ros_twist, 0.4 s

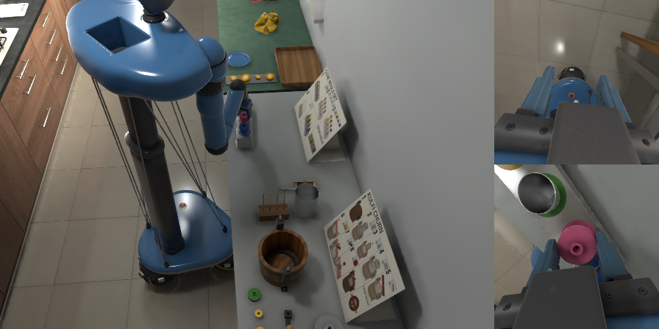R 433 -26 119, 25 9 -96, 34 -94 0, 52. L 339 525 95, 5 7 -100, 77 -64 0, 58. Base. Camera -688 -1220 1587, 46 48 -75, 72 -69 0

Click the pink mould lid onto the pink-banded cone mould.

right_twist: {linear: {x: -0.002, y: 0.000, z: -0.018}, angular: {x: 0.01, y: 0.00, z: 0.00}}
right_gripper: {position: 0.038}
left_twist: {linear: {x: 0.000, y: 0.000, z: 0.000}, angular: {x: 0.00, y: 0.00, z: 0.00}}
left_gripper: {position: 0.058}
cmd_vel: {linear: {x: 0.000, y: 0.000}, angular: {z: 0.000}}
